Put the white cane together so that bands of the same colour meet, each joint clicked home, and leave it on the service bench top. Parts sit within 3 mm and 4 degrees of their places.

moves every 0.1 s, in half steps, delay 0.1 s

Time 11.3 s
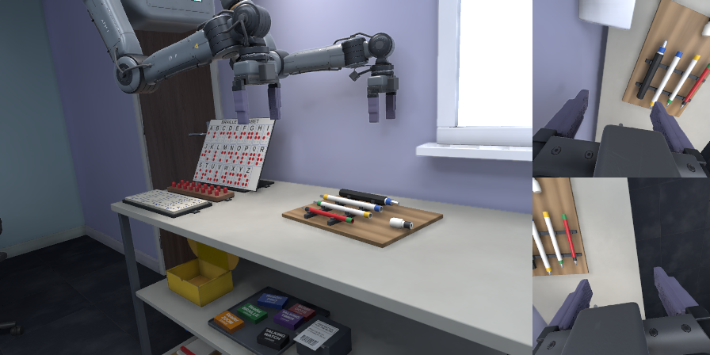C512 R494513470500600500430500428094e415477508 L587524542500600500430500428094e509472588

hold
R494502500 L494500500
R486508501 L482502501
R470516502 L460506505
R454526503 L436508509
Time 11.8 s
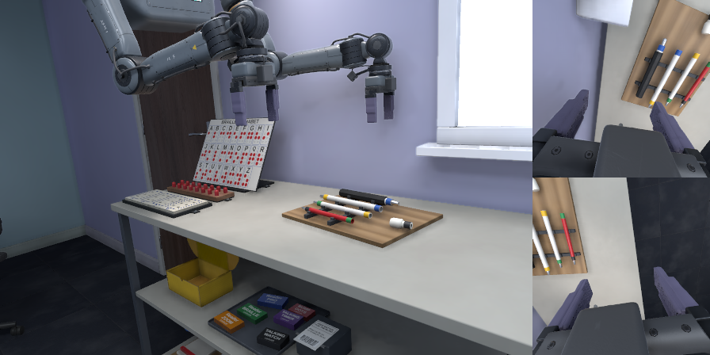C512 R491514470500600500430500428094e412478509 L583524543500600500430500428094e505474590

R438536505 L417510512
R430540505 L403512513
R426542506 L399512514
R424542504 L397512514
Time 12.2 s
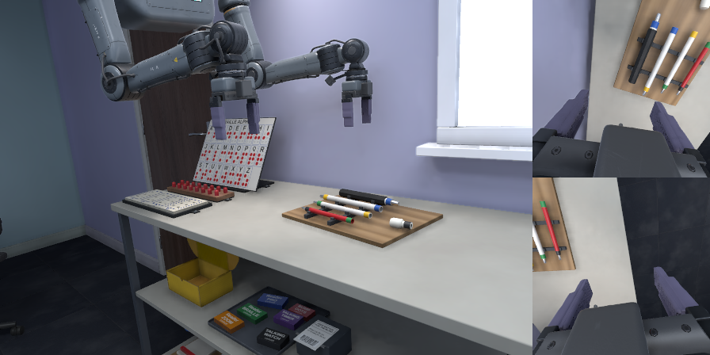C512 R477523471500600500430500428094e399482515 L563527545501600500430500428094e490481599

R428540505 L397512514
R436536505 L397512514e425510548
R452526504 L397512514e430504551
R470518502 L397512512
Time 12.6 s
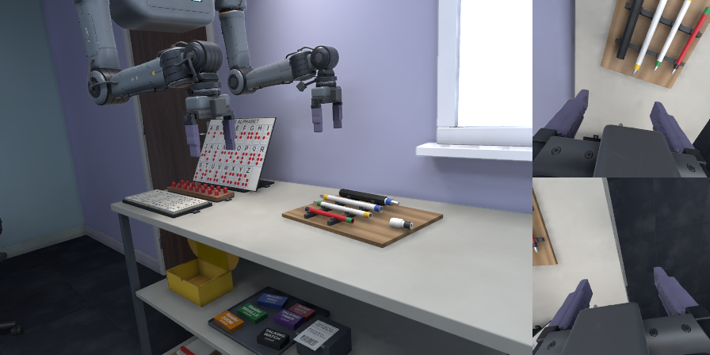C512 R463530472500600500430500428094e387483521 L539529548500600500430500428094e474483610

R486508501 L407510513
L417510512
R500500498 L434508509
L458504505
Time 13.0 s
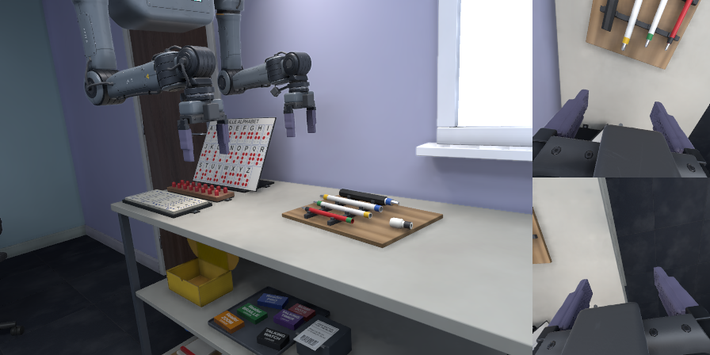C512 R461531472500600500430500428094e386483522 L521531551501600500430500428094e465481622

R500500500 L480502501
hold
L498500500
L500500500
hold
B500499502
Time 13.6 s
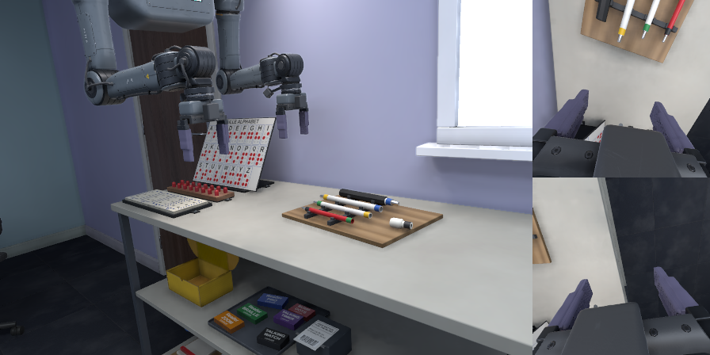C512 R461531472500600500430500428094e386483522 L518532551500600500430500428094e464481624

B502496507
B504491513
B505486520
B507481527
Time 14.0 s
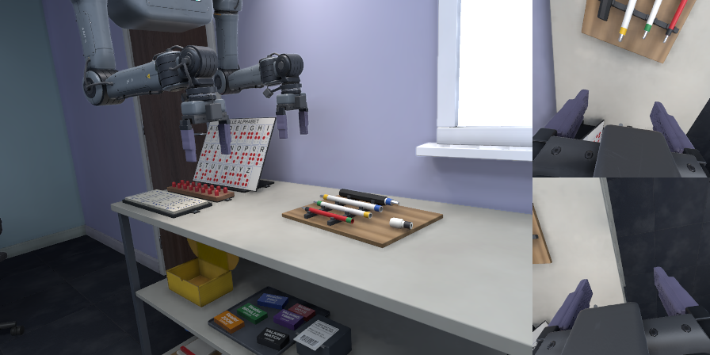C512 R463531470500600500433500426094e386483517 L518531551500600500433500426094e461481621

B509477534
B511473540
B512470545
B514466551
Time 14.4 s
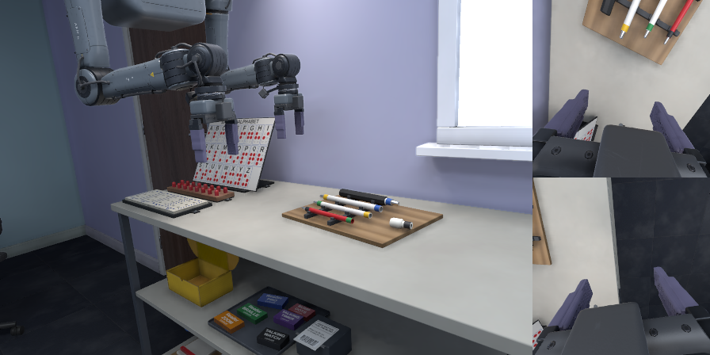C512 R470531464500600500442500418094e388483502 L515532551500600500442500418094e450481614

B516463556
B517460561
B519457566
B520454570
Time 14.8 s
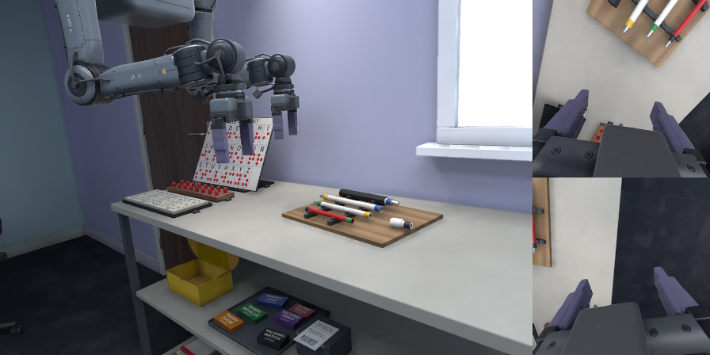C512 R483532457500600500458500409094e396483478 L511532551500600500459500409094e436481600

B521451573
B522449576
B523448579
B524447581
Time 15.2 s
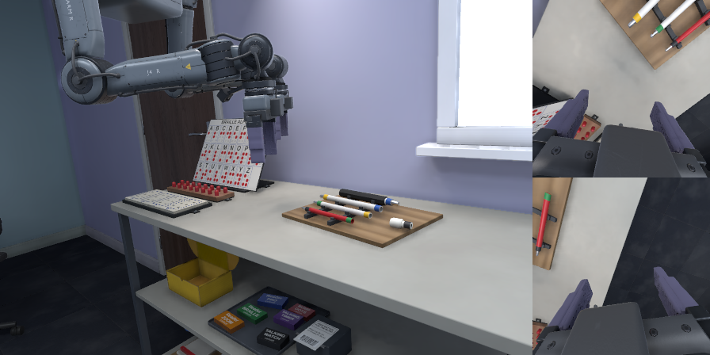C512 R501531450500600500480500402094e411483452 L506532548500600500481500402094e421481580

B525446582
B525446583
B525445584
B524445584
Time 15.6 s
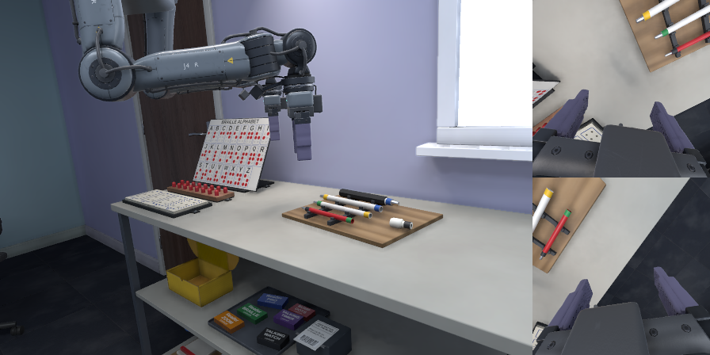C512 R521531449500600500506500400094e434483427 L502532545500600500506500400094e412481554

B524446583
B524447581
B524448580
B523449578
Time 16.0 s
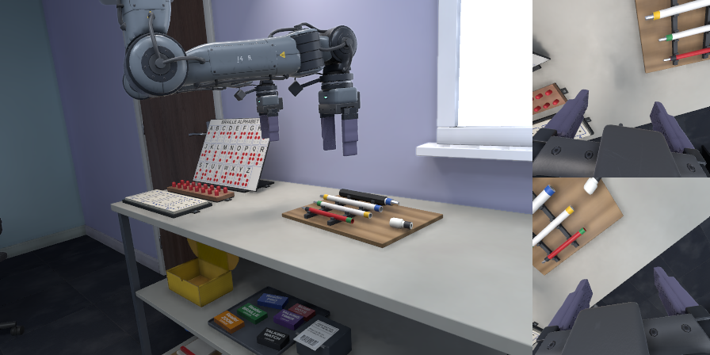C512 R541531453500600500531500405094e462483410 L498532541500600500531500405094e409481527

B521451574
B520453570
B519456567
B518459563
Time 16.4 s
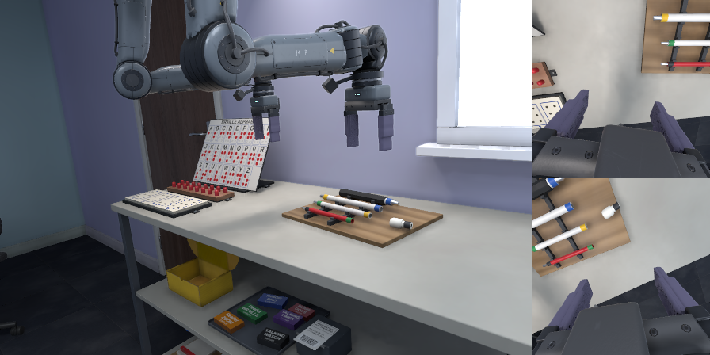C512 R557531460500600500550500414094e489483401 L496532536500600500551500414094e412481503

B516461558
B514465553
B513468548
B512472542
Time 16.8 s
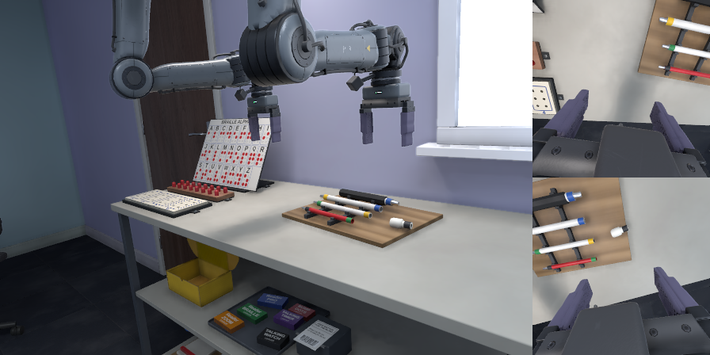C512 R568531467500600500564500423094e510483398 L495532533500600500564500423094e417481486

B510476535
B507481529
B505485523
B504489516
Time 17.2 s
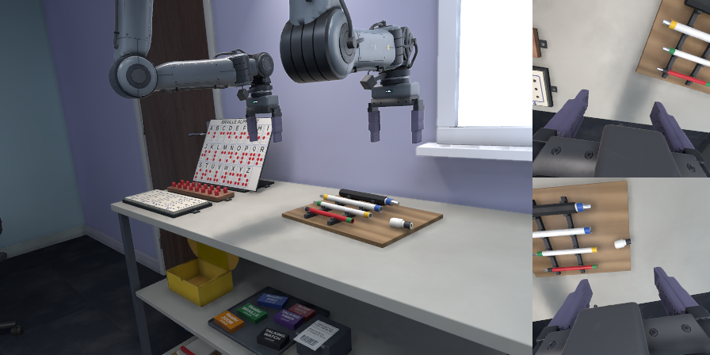C512 R574531472500600500571500430094e523483398 L495532531500600500571500430094e422481477

B503493509
hold
hold
hold
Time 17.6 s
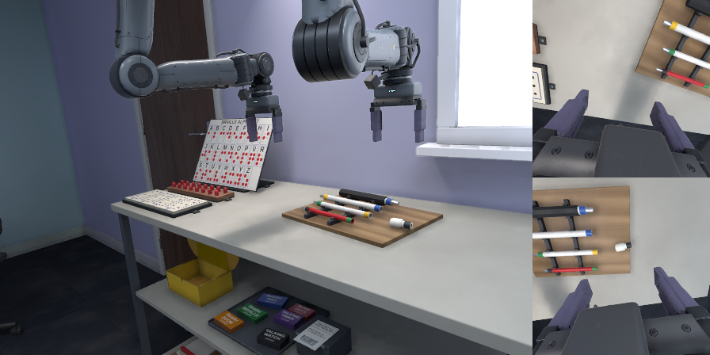C512 R575531473500600500572500431094e525483398 L495532530500600500572500431094e423481476

R500504500 L500506500
R500516500e500518500 L500518500e500518500
R500532500e500536500 L500532500e500536500
R500544498e500544500 L500542500e500544500
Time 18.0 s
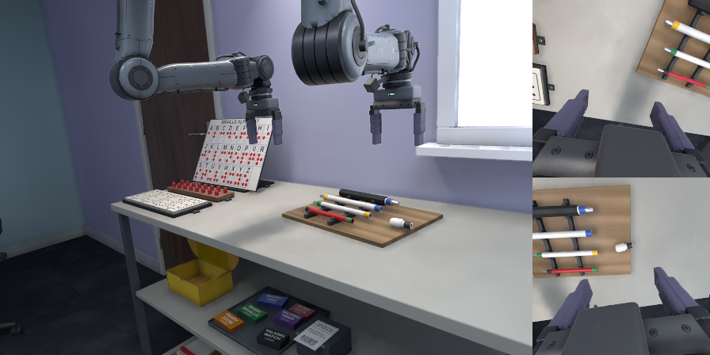C512 R575535473500600500572500431094e525486398 L495536530500600500572500431094e423485476

R502552500e500542500 L500552500e500542498
R500552500e500542500 L500550500e500540498
R500542500e500540500 L500542500e500540500
R500538500e500540500 L500538500e500540500
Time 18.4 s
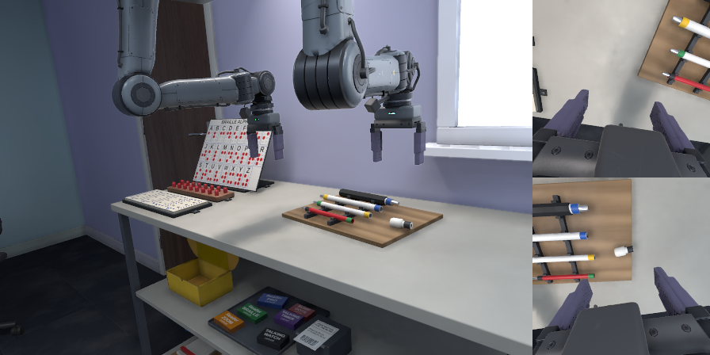C512 R575546473500600500572500431094e525496398 L495546530500600500572500431094e423494476

R500538500e500540500 L500538500e500540500
R500540500e500540500 L500538500e500540500
R500538500e500540500 L500538500e500540500
R500536500e500540500 L500538500e500540500
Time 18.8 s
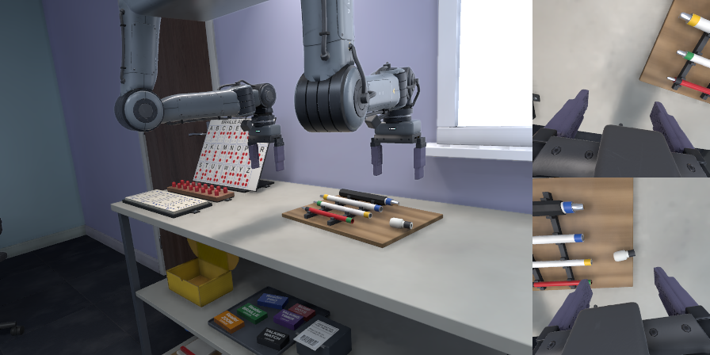C512 R575555473500600500572500431094e525504398 L495555531500600500572500431094e423503476

R500530500e500540500 L500530500e500540502
R500516500e500528500 L500516500e500528502
hold
hold
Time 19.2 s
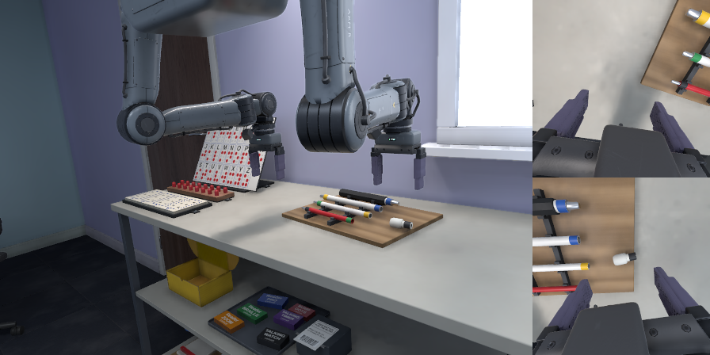C512 R575559473500600500572500431094e525510398 L495559530500600500572500431094e423509476

hold
hold
R500502500500502500460 L502502498500498500460
R500504500500508500460 L506504494500492500460
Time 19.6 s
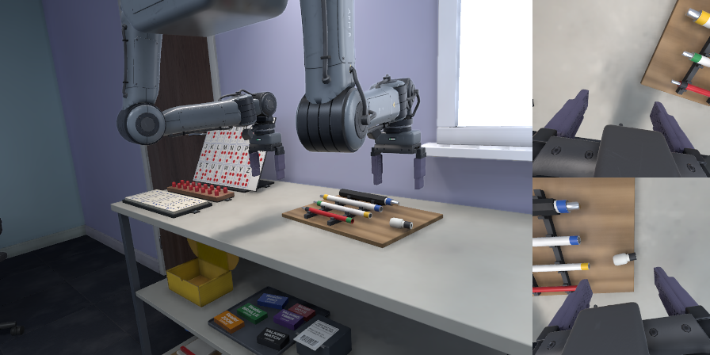C512 R575559473500600500572500430094e525510398 L495559530500600500573500431094e423508476

R500506500500518500460 L511506489500482500460
R500510500502536498500 L524510478500466500500
R500514500502554496500 L536514467500450500460
R498518500502568496472 L543518457500438500463
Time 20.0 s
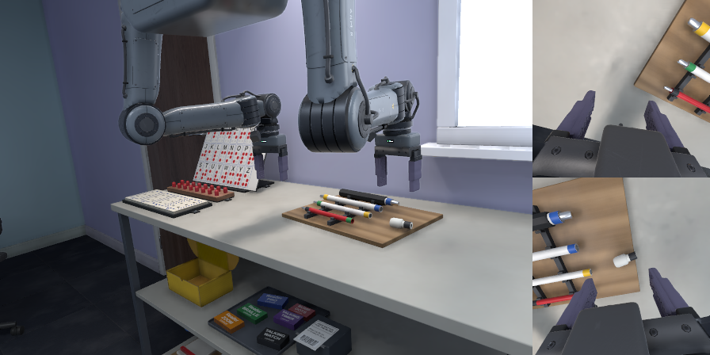C512 R575561473502600501551500414065e526510396 L500561526500600500587500451061e423509479

R500518500504576494500 L547520452500430500500
R500520500502578494500 L550522450500426500500
R500520498500580494500 L552522448500424500500
R500520500500580494500 L550520450500424498500
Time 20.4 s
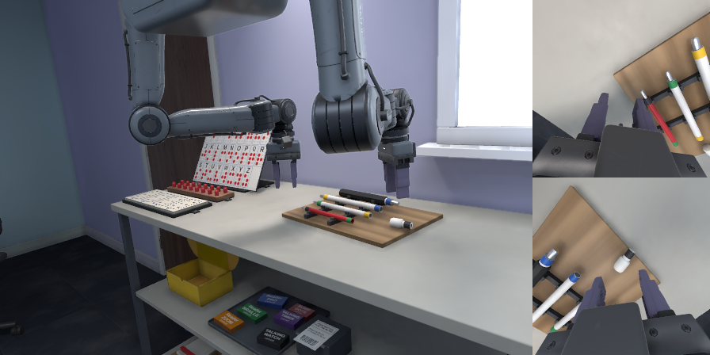C512 R575565473506600499494499400052e532510393 L511566515499600500600501504038e427510486

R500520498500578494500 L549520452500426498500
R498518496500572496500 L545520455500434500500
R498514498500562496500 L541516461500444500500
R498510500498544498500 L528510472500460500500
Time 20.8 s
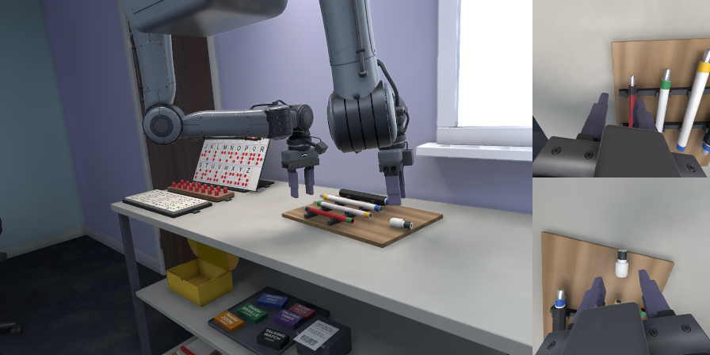C512 R574569473508600495443500418052e536509395 L521570505500600500585500552038e436510487

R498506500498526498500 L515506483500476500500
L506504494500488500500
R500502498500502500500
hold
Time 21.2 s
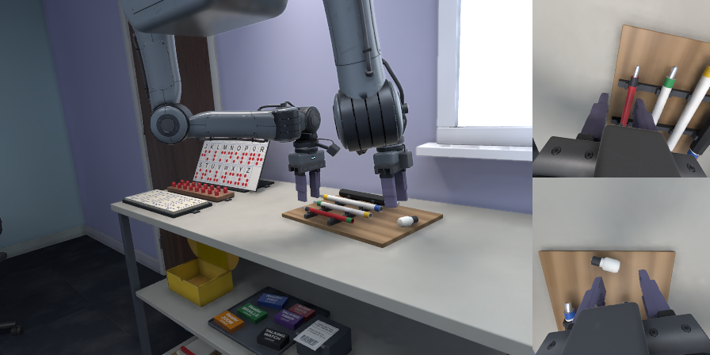C512 R574570473508599493434500425052e538509395 L523571503500600500579500562038e439510487

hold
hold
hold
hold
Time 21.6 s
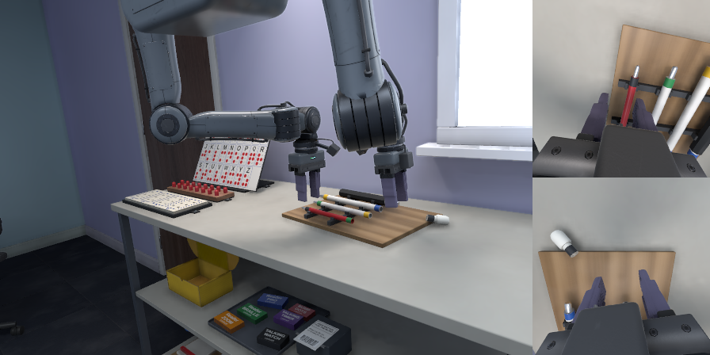C512 R574570473508599493434500425052e538509395 L523571503500600500579500562038e439510487

R502500502500492500500
R506500502500480500500
R514500503498462498500
R520502502498446496500
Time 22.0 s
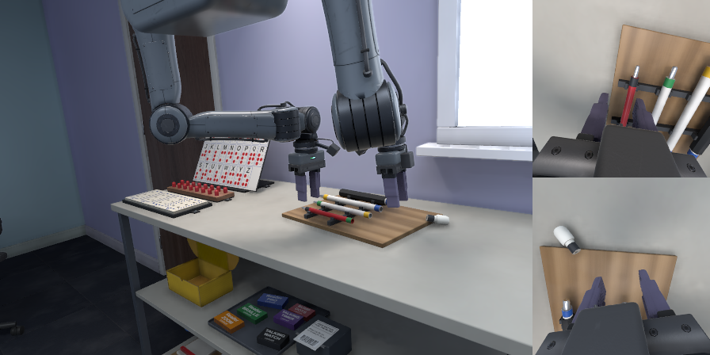C512 R576570473510599494447500416052e537509395 L523571503500600500579500562038e439510487

R524502504500432496500 L502500500
R527502506500422496500
R527502508500420496500
R527500508500420496500
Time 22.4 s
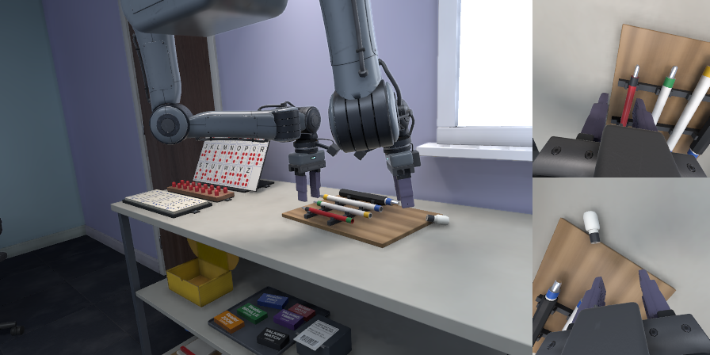C512 R581570474515599500500500400052e535509393 L523571503500600500579500562038e439510487

R527500506502418496500
R527500508502418496500
R525502508502420496500
R525502508504420496500
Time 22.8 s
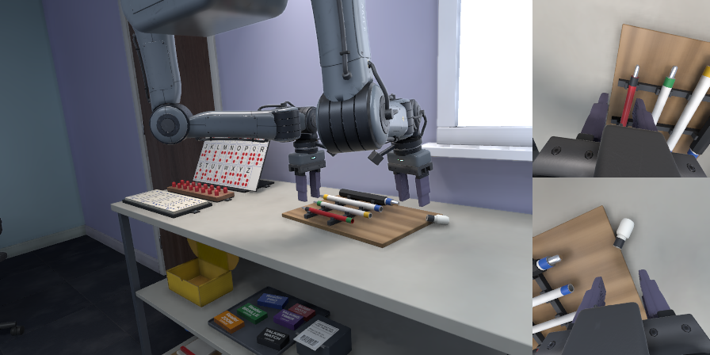C512 R587571476514598510558500418052e531510394 L523571503500600500579500562038e439510487

R525502506504420496500
R523502506504420498500
R523500508504418498500
R521500508504418498500
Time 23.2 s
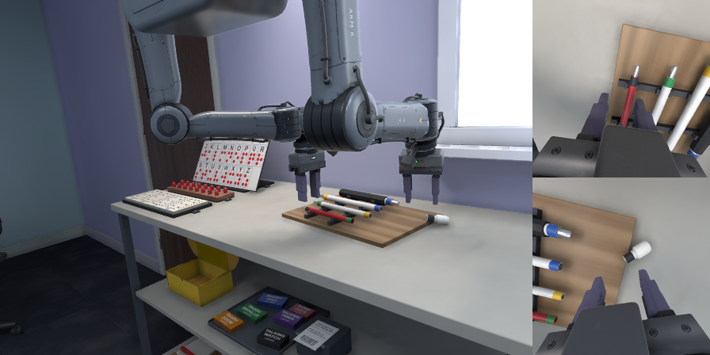C512 R592571478507598520594500467052e528510402 L523571503500600500579500562038e439510487

R523502506504420500500 L506500496
R522502504504420500500e543492559 L511500489
R520500504504418500500e556488556 L522498478
R520500502504418502500e564482555 L534500467
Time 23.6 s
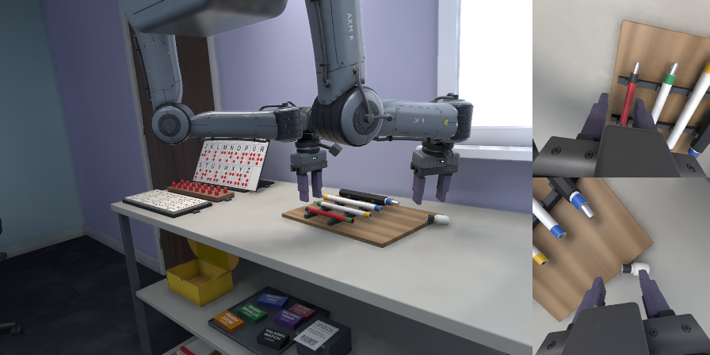C512 R597571479494597524596500528052e536509414 L526571501500600501579500562038e441510487

R520500502504420504500e568476553 L543500459
R522500502502420504500e562472552 L547500454
R522500500502418502500e554472548 L549500452
R520502501502420504500e551472536 L549500454
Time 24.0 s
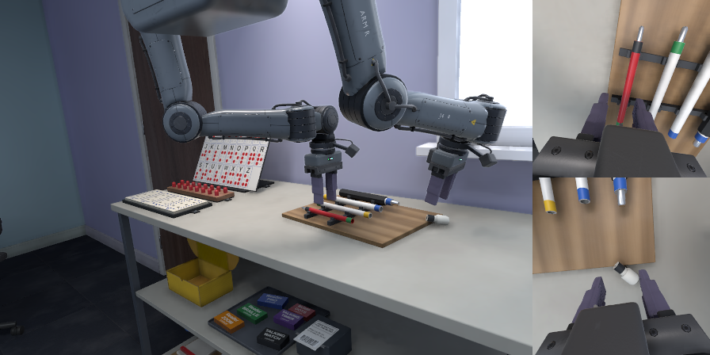C512 R602571479478596518562500578052e550503425 L536571491500600501579500562038e450509485

R520502499502428504500e558472522 L543498457
R518500499502438502500 L537498463
R514500497500456502500 L526500474
R508500499500474502500 L515500485
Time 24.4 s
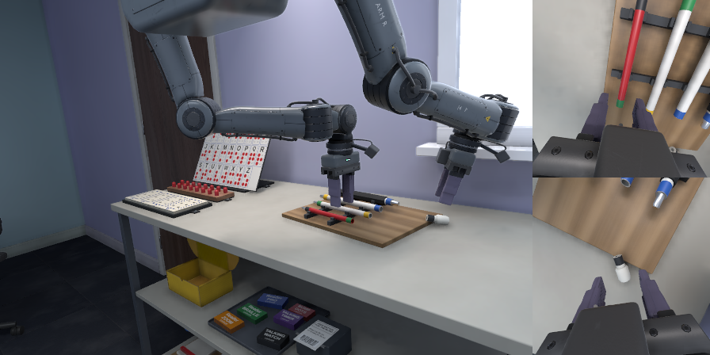C512 R605572479470595506521500598052e562497428 L544571483500600501579500562038e459508482

R502500500500488500500 L506500494
hold
hold
hold
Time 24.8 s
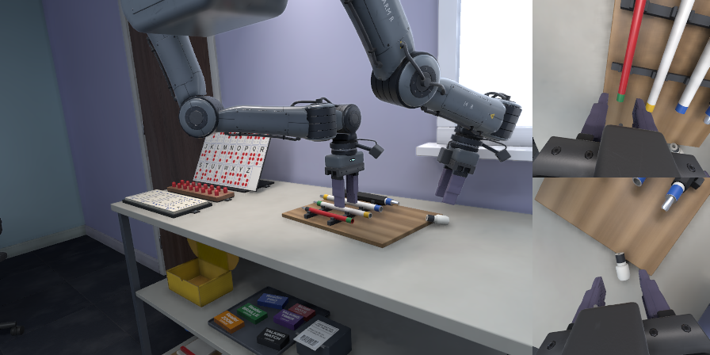C512 R606572479470595505515500599052e564496428 L545571482500600500579500562038e459507481

hold
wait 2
Le492502503
hold
Le486504505
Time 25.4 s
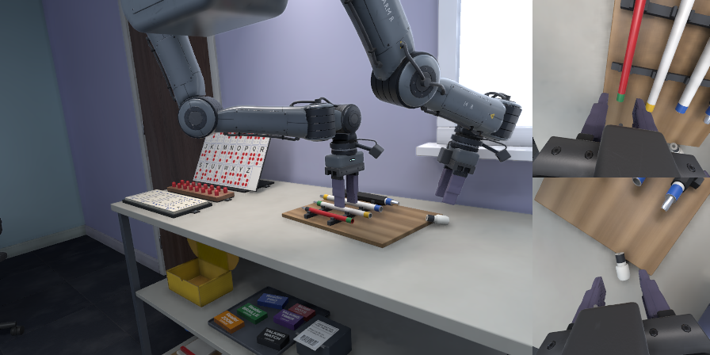C512 R606572479470595505515500599052e564496428 L545571482500600500579500562038e458508482

R500502500500500500486 L502502500500500500489
R498506502 L500506500
R498512500 L500514500e494502494
R496522500500500498500 L500528500e493502490
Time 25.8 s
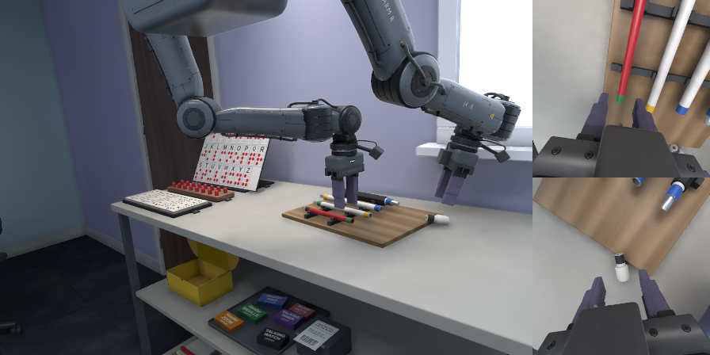C512 R605573479470595505515500599050e564496428 L545572482500600501579500562028e457508482

R492532503 L498538500
R494538502 L500542498
R498540500 L500540498
R500538500 L500528500
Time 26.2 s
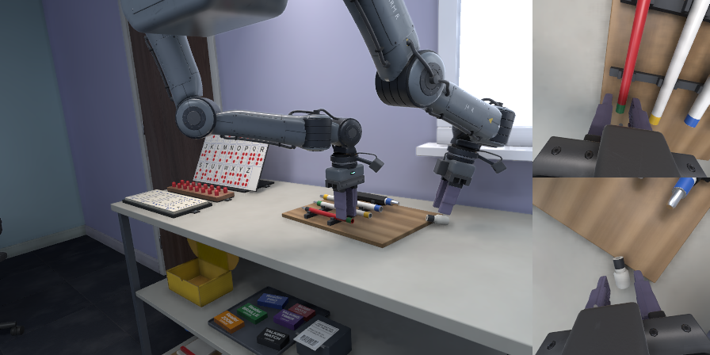C512 R604581479470595504515500599038e566496425 L545581482499600500579500562027e458508479

R498532500 L500516502
R500522500 L500508502
R502512500500500498500 L500502500
hold
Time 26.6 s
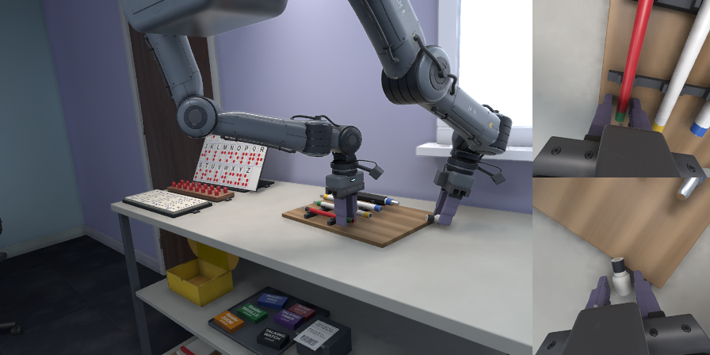C512 R604586479470595505515500599037e567495424 L544583482499600500579500562027e458507478

hold
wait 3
L502500502
hold
L502498502
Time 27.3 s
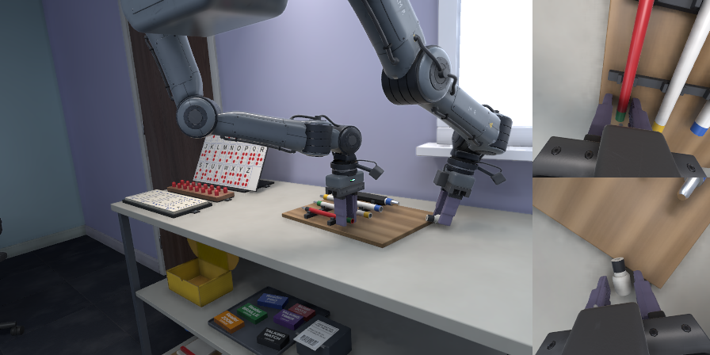C512 R604586479470595505515499599037e567496424 L545583482500600500579500562027e458507478

hold
hold
R500506500498502498463 L500500502500500500473
hold
L500500500
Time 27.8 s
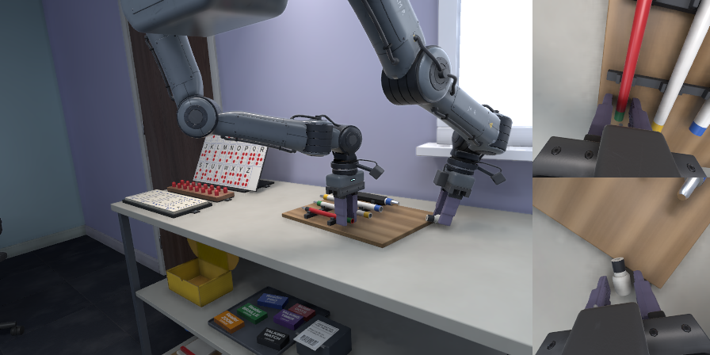C512 R604586479471595505515499599037e567496424 L545583483500600500579500562027e458507478

hold
hold
hold
hold
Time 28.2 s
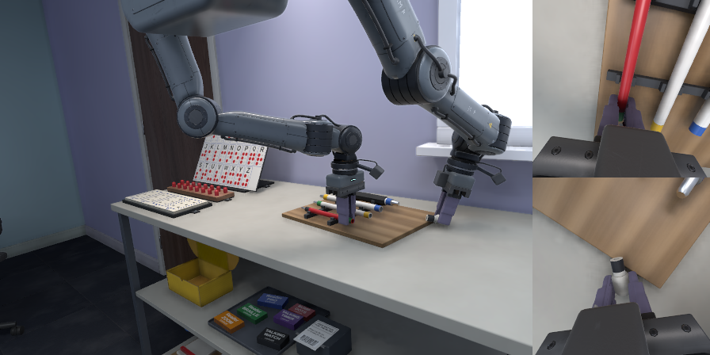C512 R604586480471596505516500599023e567496424 L545583483500600500579500562012e458507478

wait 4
L498500498
hold
hold
hold
R498502500e508494499
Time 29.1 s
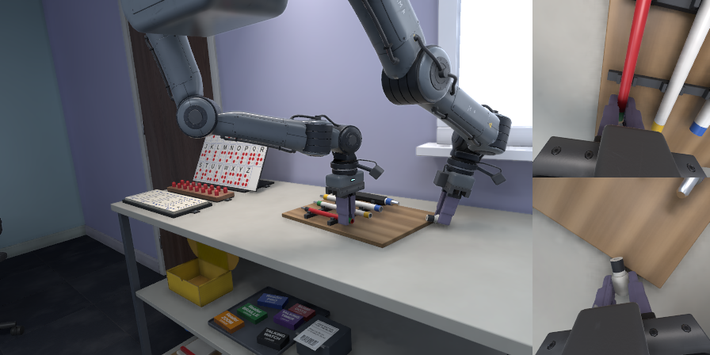C512 R604586480471596505516500599023e567496424 L545583482500600500579500562012e458508478

R498502500500498500500e522486500
Re532480500
R498502500500500500500e532480502
Re530478504
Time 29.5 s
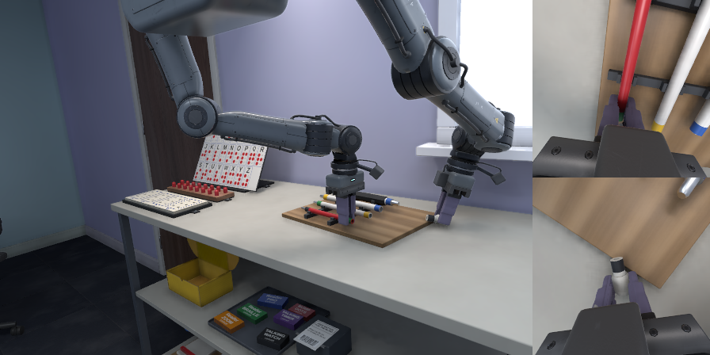C512 R604586480471596504515500599023e573492424 L545583482500600500579500562012e458508478

Re529476506
Re527476506
Re523478508
Re519478511
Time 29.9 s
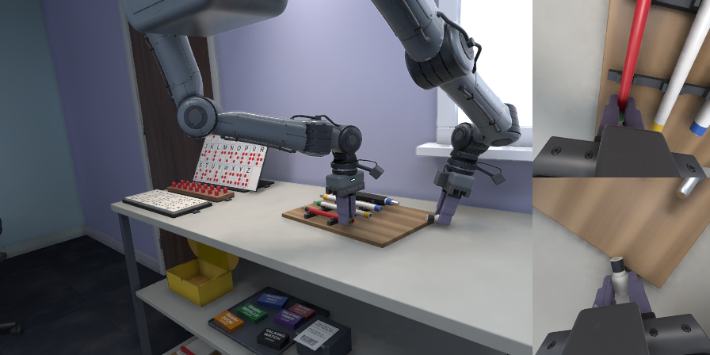C512 R604586480471596505515500599023e579487426 L545583482500600500579500562012e458508478

Re517478513
Re515480513
Re513482513
Re511484513
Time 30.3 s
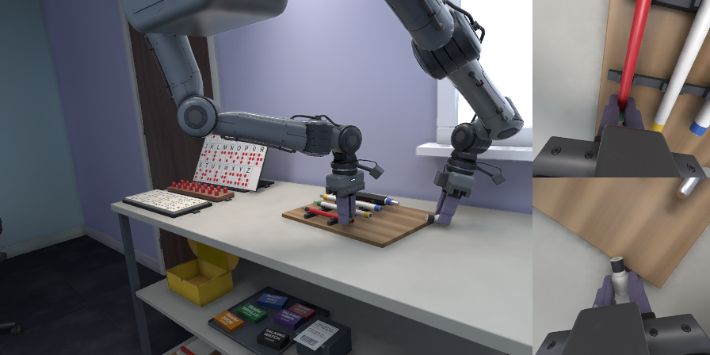C512 R604586480471595505515500599023e582482429 L545583482500600500579500562012e458507478

Re509486513
Re507486512
hold
Re505488510
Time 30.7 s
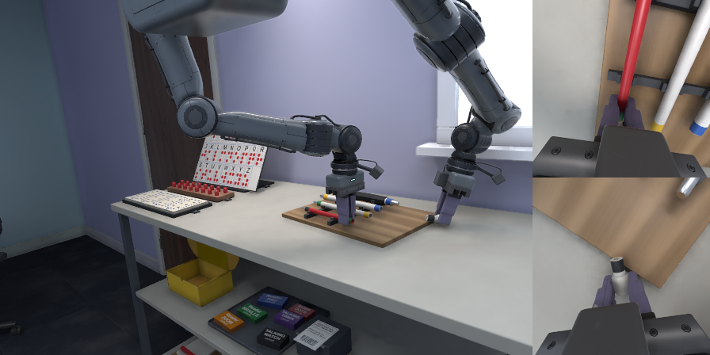C512 R604586480471596505515500599023e584479431 L545583482500600500579500562012e458507478

hold
Re507488508
R498502498
R498496498 L500494500
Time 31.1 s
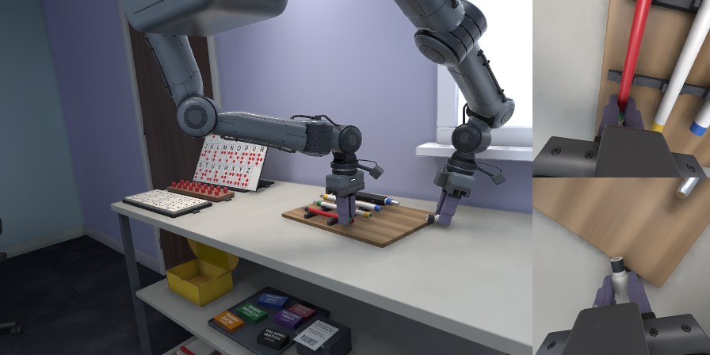C512 R604586480471596505515500599023e586477432 L545583482500600500579500562012e458507478

R498486498 L500484498
R498470500e525490464 L500470498
R496456500e533486453 L498458500500504500500
R486452495500504500500 L488456503500518500500
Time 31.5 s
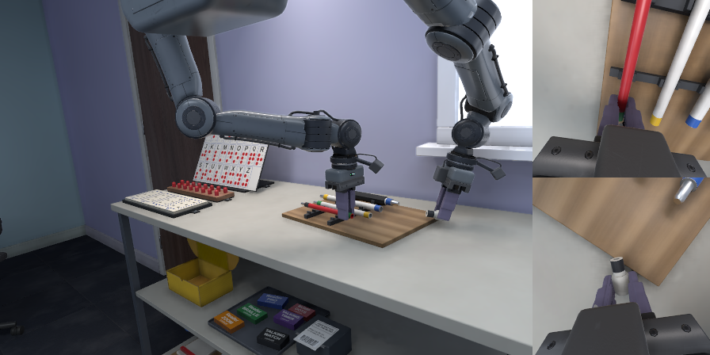C512 R604580479471596504515500599023e590476424 L545577482500600500580500561012e457508480

R471460490500508500500 L476462504500532500500
R454474481500510498500 L462478503498550500500
R440486476500512496500 L454494505500566502500
R432496473498516496500 L448504506500576502500
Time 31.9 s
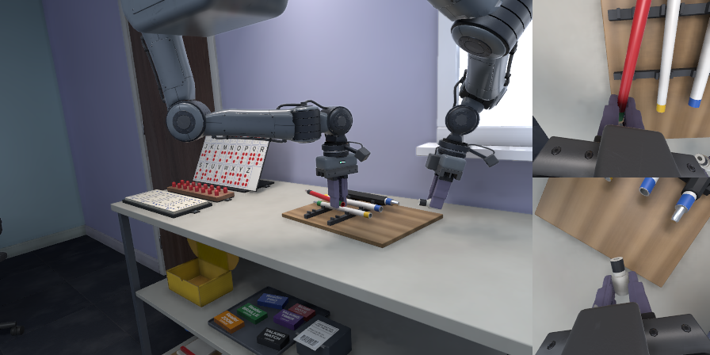C512 R595574476474596506522500597023e593478408 L537572483500600500596500528012e448510484

R430500473498516496500 L446506506500580500500
R430500473500516496500 L444506508500580500500
R430500471500516496500 L444506508500580500500
R430500471498516496500 L446506506500582500500
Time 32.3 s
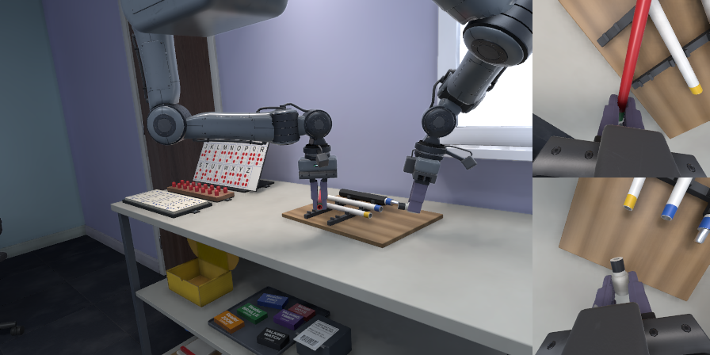C512 R579574469478597508535500594023e590481395 L525573485500600500595500468012e435510485

R428498473498516496500 L446506506500580500500
R430498471498516494500e475520460 L444506508500580500500
R430500471498518494500 L444506506500580502500
R430502471498518496500 L444506506500580502500
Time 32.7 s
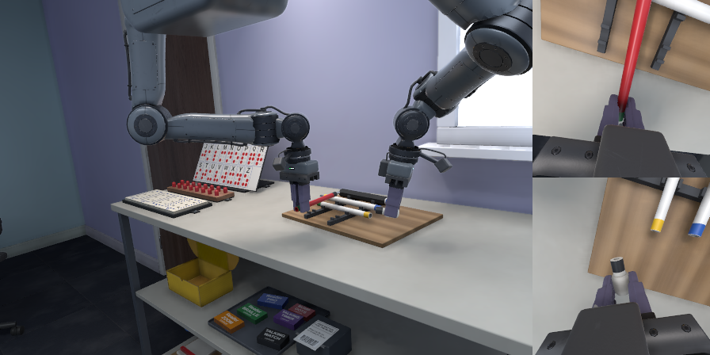C512 R564574463483598509547500588023e585485386 L513574486500600500558500419012e423509484

R432500471498516496500 L446506508500580500500
R430500471498516496500 L446506508500582500500
R428500471498516496500 L444506506500580500500
R428500471496516496500 L446506506500580500500e466490507
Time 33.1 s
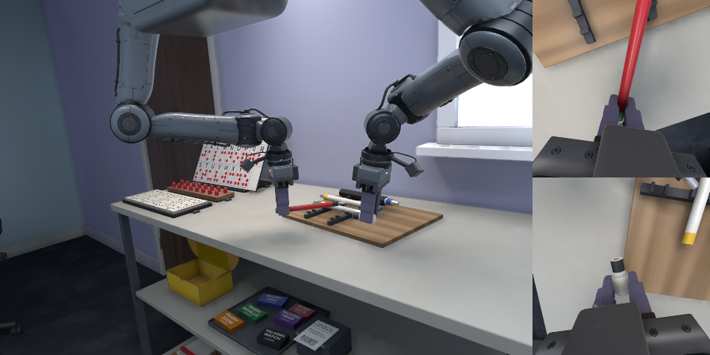C512 R548573457487599509557500582023e581488381 L501575487501600500500500400012e413507484

R430500469496516496500 L446506506500580500500e471490514
R434502473498514496500 L450508508500576500500e472488524
R438508475498514496500 L454514503500570502500
R450520480498512498500 L468524498500556500500
